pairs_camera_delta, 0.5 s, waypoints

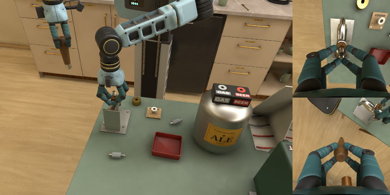R -289 -189 746, -4 76 65, 40 61 -68, 11, tips 19 -14 130, 19 13 130, -19 12 130, -19 -13 130. L -117 7 761, -4 76 65, 100 8 -3, 19, tips 19 18 130, 19 -17 130, -19 -7 127, -19 8 127. Camera 1464, 4 -76 -65

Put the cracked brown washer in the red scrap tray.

R: position x=+0 y=+0 z=+0 grip=-11 thumb thumb_x=-1 thumb_y=+8 thumb_z=-4 index index_x=+4 index_y=-14 index_z=-7 middle middle_x=+4 middle_y=-12 middle_z=-6 ring ring_x=+4 ring_y=+13 ring_z=-6 | L: position x=+13 y=-37 z=-39 grip=-15 thumb thumb_x=+0 thumb_y=-8 thumb_z=-2 index index_x=+0 index_y=+11 index_z=-4 middle middle_x=+0 middle_y=+3 middle_z=-1 ring ring_x=+0 ring_y=-2 ring_z=-1
